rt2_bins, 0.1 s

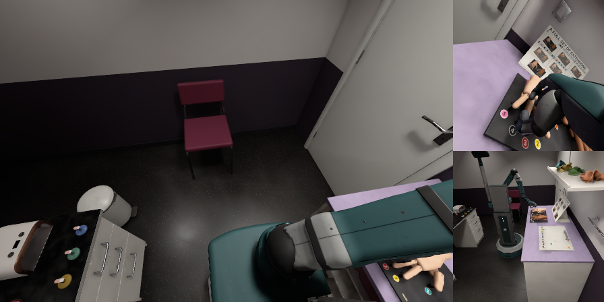R 34 -468 62, -1 -20 -98, -10 -97 20, 17, tips 17 25 106, 17 69 108, 6 43 74. Base. Head -9 52. Camera 15 161 781, 61 -9 -78, -15 -99 0

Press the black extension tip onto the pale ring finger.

0 129 127 123 127 128 128 212 128 128 128 128 128 128 128 128 128 128 128 128 128 128
